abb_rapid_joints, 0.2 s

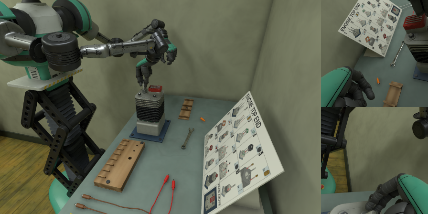R joints 79 5 -80 55 112 -92 -93, 446 66 254, 0 0 -100, -80 61 0, 9, tips 15 34 124, 24 58 125, 7 58 125, -10 40 66, -22 39 60. L joints 25 44 -3 101 65 -87 -25, 491 311 278, -1 2 -100, -77 64 2, 10, tips 18 -29 106, 18 -64 108, 7 -44 74, -10 -40 66, -21 -39 59. Torso joints 388. Base. Camera 747 -676 582, -25 83 -49, 96 28 -1
T_ROB_R: MoveAbsJ [79.0,4.6,-80.4,55.1,112.3,-92.1,-92.5], vmax, fine, tool0;
T_ROB_R: g_MoveTo 8.8;
T_ROB_R: Set_thumb [15.3,34.3,124.1];
T_ROB_R: Set_index [24.1,58.3,125.3];
T_ROB_R: Set_middle [6.6,57.9,125.3];
T_ROB_R: Set_ring [-10.1,40.1,66.2];
T_ROB_R: Set_little [-21.6,39.0,59.7];
T_ROB_L: MoveAbsJ [24.9,44.0,-3.3,101.1,64.6,-86.7,-24.6], vmax, fine, tool0;
T_ROB_L: g_MoveTo 9.8;
T_ROB_L: Set_thumb [17.6,-29.2,106.4];
T_ROB_L: Set_index [17.5,-64.4,108.0];
T_ROB_L: Set_middle [6.5,-43.5,73.8];
T_ROB_L: Set_ring [-10.0,-40.0,65.8];
T_ROB_L: Set_little [-21.4,-38.9,59.3];
Set_torso [387.6];
Set_base [0.0,0.0,0.0];

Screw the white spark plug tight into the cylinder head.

T_ROB_R: g_MoveTo 2.2;
T_ROB_R: Set_thumb [15.0,36.9,124.1];
T_ROB_R: Set_index [24.1,53.3,125.3];
T_ROB_R: Set_middle [6.6,54.1,125.3];
T_ROB_R: Set_ring [-10.3,40.1,65.3];
T_ROB_R: Set_little [-21.4,38.9,59.8];
T_ROB_L: g_MoveTo 10.0;
T_ROB_L: Set_thumb [17.6,-28.6,106.4];
T_ROB_L: Set_index [17.3,-64.2,107.9];
T_ROB_L: Set_middle [6.5,-43.6,74.0];
T_ROB_L: Set_ring [-10.0,-40.1,65.8];
T_ROB_L: Set_little [-21.3,-38.9,59.3];
Set_base [-0.2,-0.1,0.0];
